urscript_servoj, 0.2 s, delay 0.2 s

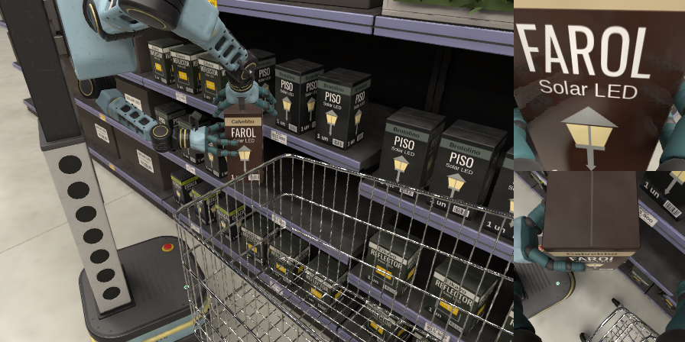R joints 2 108 -34 136 113 -20 44, 360 -230 491, 31 56 -77, 88 -48 0, 112, tips 19 -82 121, 19 79 123, -19 81 122, -19 -81 122. L joints -12 -3 -58 75 63 40 23, 357 -138 357, 92 -39 -8, -39 -92 0, 112, tips 18 62 131, 19 -80 123, -19 -76 125, -19 61 131. Torso joints 729. Camera -69 -1155 906, 38 77 -52, 89 -46 -3
servoj([0.0368, 1.8802, -0.5855, 2.3739, 1.9787, -0.3573, 0.7716]) # right
rq_move(0) # right
set_thumb([0.019, -0.082, 0.121]) # right
set_index([0.019, 0.079, 0.123]) # right
set_middle([-0.019, 0.081, 0.122]) # right
set_ring([-0.019, -0.081, 0.122]) # right
servoj([-0.2123, -0.0528, -1.0205, 1.3099, 1.0920, 0.7048, 0.4055]) # left
rq_move(0) # left
set_thumb([0.018, 0.062, 0.131]) # left
set_index([0.019, -0.080, 0.123]) # left
set_middle([-0.019, -0.076, 0.125]) # left
set_ring([-0.019, 0.061, 0.131]) # left
set_torso([0.729])

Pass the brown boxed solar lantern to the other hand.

servoj([-0.1441, 1.9012, -0.4461, 2.3967, 1.7643, -0.2618, 1.0369]) # right
set_thumb([0.019, -0.085, 0.120]) # right
set_index([0.019, 0.084, 0.119]) # right
set_middle([-0.019, 0.084, 0.120]) # right
set_ring([-0.019, -0.084, 0.120]) # right
servoj([-0.1967, -0.0639, -1.0210, 1.3175, 1.0958, 0.6607, 0.3891]) # left
rq_move(2) # left
set_thumb([0.018, 0.058, 0.132]) # left
set_index([0.019, -0.079, 0.124]) # left
set_middle([-0.019, -0.045, 0.134]) # left
set_ring([-0.019, 0.038, 0.135]) # left
